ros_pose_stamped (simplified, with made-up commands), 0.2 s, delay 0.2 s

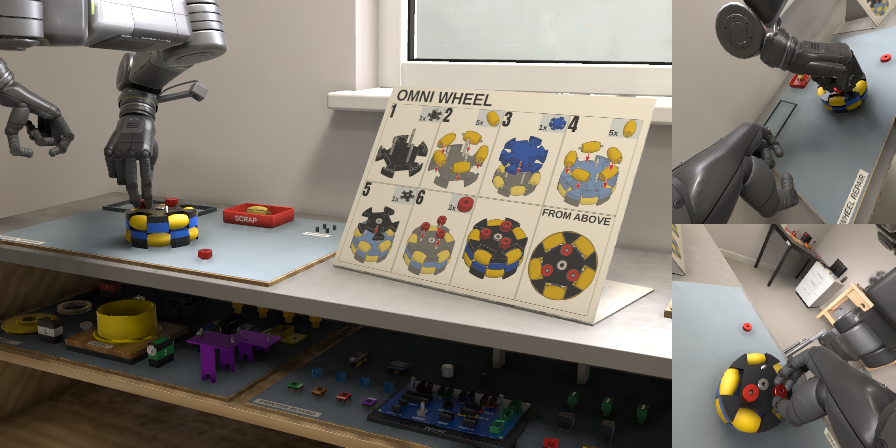R 445 -54 80, 0 -1 -100, -88 -48 0, 13, tips 15 32 124, 24 59 125, 6 60 124, -10 42 56, -22 41 51. L 423 154 135, -1 0 -100, -87 49 0, 14, tips 17 -27 106, 17 -67 108, 6 -44 74, -10 -40 66, -21 -39 60. Base. Camera -662 -1024 361, 86 47 -22, 48 -88 -1
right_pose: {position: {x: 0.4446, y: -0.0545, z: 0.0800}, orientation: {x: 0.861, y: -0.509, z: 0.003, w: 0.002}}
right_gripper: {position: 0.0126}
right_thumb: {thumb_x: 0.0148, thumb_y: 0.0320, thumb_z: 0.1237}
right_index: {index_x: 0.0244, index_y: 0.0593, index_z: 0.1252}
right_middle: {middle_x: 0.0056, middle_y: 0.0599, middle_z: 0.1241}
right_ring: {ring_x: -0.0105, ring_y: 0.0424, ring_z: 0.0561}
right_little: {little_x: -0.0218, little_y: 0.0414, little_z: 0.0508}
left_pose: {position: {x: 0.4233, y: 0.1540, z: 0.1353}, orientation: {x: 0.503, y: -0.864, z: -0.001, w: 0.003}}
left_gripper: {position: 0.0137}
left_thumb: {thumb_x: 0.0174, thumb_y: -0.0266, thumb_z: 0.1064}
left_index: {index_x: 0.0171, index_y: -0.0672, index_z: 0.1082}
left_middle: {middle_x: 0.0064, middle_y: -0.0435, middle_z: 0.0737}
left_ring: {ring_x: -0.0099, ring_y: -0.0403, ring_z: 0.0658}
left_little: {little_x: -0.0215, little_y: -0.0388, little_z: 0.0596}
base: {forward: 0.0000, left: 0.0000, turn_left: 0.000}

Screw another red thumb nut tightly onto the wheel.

right_pose: {position: {x: 0.4442, y: -0.0556, z: 0.0802}, orientation: {x: 0.553, y: -0.833, z: 0.001, w: -0.001}}
right_gripper: {position: 0.0001}
right_thumb: {thumb_x: 0.0178, thumb_y: 0.0452, thumb_z: 0.1196}
right_index: {index_x: 0.0225, index_y: 0.0509, index_z: 0.1223}
right_middle: {middle_x: 0.0056, middle_y: 0.0560, middle_z: 0.1225}
right_ring: {ring_x: -0.0102, ring_y: 0.0423, ring_z: 0.0562}
right_little: {little_x: -0.0214, little_y: 0.0412, little_z: 0.0509}
left_pose: {position: {x: 0.4230, y: 0.1541, z: 0.1352}, orientation: {x: 0.503, y: -0.864, z: -0.001, w: 0.002}}
left_gripper: {position: 0.0135}
left_thumb: {thumb_x: 0.0173, thumb_y: -0.0267, thumb_z: 0.1063}
left_index: {index_x: 0.0170, index_y: -0.0671, index_z: 0.1081}
left_middle: {middle_x: 0.0064, middle_y: -0.0436, middle_z: 0.0738}
left_ring: {ring_x: -0.0099, ring_y: -0.0404, ring_z: 0.0659}
left_little: {little_x: -0.0212, little_y: -0.0387, little_z: 0.0596}
base: {forward: -0.0001, left: -0.0001, turn_left: 0.000}
